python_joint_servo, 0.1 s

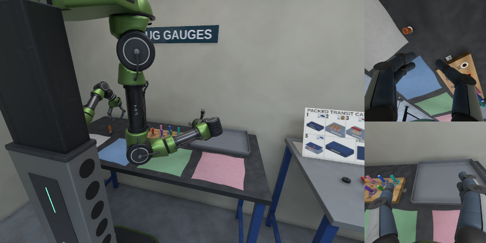R joints 57 -9 116 78 -107 27, 457 -399 180, 93 7 -37, 8 -100 0, 126, tips 0 -75 146, 12 74 147, -12 74 147. L joints 8 4 118 28 -92 142, 507 229 133, 0 -1 -100, 78 -62 1, 39, tips 0 29 145, 12 -28 147, -12 -28 147. Torso joints 696. Base. Camera -465 -545 577, 89 26 -38, 28 -96 1
right.servo_j([0.992, -0.159, 2.018, 1.354, -1.868, 0.468])
right.gripper.move(0.126)
right.move_thumb(0.000, -0.075, 0.146)
right.move_index(0.012, 0.074, 0.147)
right.move_middle(-0.012, 0.074, 0.147)
left.servo_j([0.145, 0.067, 2.065, 0.494, -1.601, 2.478])
left.gripper.move(0.039)
left.move_thumb(0.000, 0.029, 0.145)
left.move_index(0.012, -0.028, 0.147)
left.move_middle(-0.012, -0.028, 0.147)
torso.move(0.696)
base.move(0.000, 0.000, 0.000)

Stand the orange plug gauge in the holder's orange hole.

left.servo_j([0.271, 0.050, 2.057, 0.483, -1.578, 2.465])
left.gripper.move(0.040)
left.move_thumb(0.000, 0.028, 0.146)
left.move_index(0.012, -0.029, 0.147)
